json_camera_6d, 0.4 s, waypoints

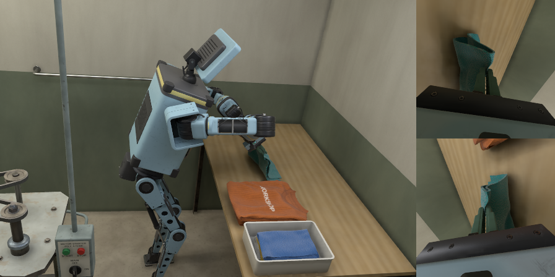R 302 75 2085, 60 61 51, -77 62 16, 4. L 268 -12 2235, 62 62 47, 76 -62 -19, 4. Base. Camera 1981, 11 -87 -47
{"right": {"position": [0.302, 0.075, 2.085], "rotation": [0.220, 0.490, -0.844, -0.767, 0.621, 0.161], "gripper": 0.004}, "left": {"position": [0.268, -0.012, 2.235], "rotation": [-0.173, -0.479, 0.860, 0.764, -0.617, -0.190], "gripper": 0.004}, "base": [0.000, 0.000, 0.000]}

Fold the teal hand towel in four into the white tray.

{"right": {"position": [0.253, 0.110, 2.093], "rotation": [0.211, 0.495, -0.843, -0.766, 0.620, 0.173], "gripper": 0.002}, "left": {"position": [0.219, 0.024, 2.244], "rotation": [-0.173, -0.481, 0.860, 0.765, -0.615, -0.190], "gripper": 0.002}, "base": [0.000, 0.000, 0.000]}
